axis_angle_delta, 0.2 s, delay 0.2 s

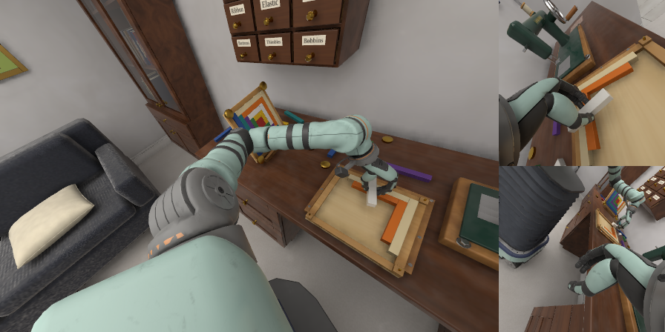R 399 -368 78, -1 0 -100, 1 100 0, 26, tips 13 20 104, 20 59 105, 6 59 105. L 515 190 66, 0 0 -100, -63 78 0, 15, tips 13 -25 104, 20 -52 105, 5 -52 105. Base. Head 63 41. Camera 164 74 521, 17 67 -72, 86 -45 -21

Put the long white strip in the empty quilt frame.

right position: 0.0 0.0 0.0; rotation: -0.81 -0.36 -0.46 0.1; thumb: 0.0 0.0 0.0; index: 0.0 -0.1 0.0; middle: 0.0 -0.1 0.0
left position: -1.8 -4.3 -1.4; rotation: 0.00 0.01 -1.00 18.4; gripper: 0.0; thumb: 0.1 -1.5 -0.4; index: -0.1 0.7 -0.2; middle: -0.1 0.8 -0.3
base: 0.0 0.0 0.0
